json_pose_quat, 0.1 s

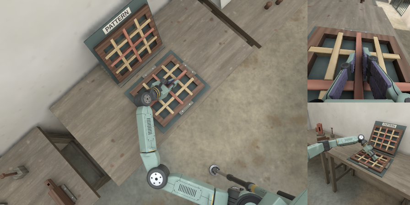R 822 -224 45, -8 -83 -55, -99 -1 15, 15. Base. Camera 655 91 1162, 14 -14 -98, -70 -72 0
{"arm": {"position": [0.822, -0.224, 0.045], "rotation": [0.380, 0.648, -0.594, 0.288], "gripper": 0.015}, "base": [0.000, 0.000, 0.000]}

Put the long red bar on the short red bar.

{"arm": {"position": [0.820, -0.224, 0.041], "rotation": [0.349, 0.633, -0.612, 0.320], "gripper": 0.000}}
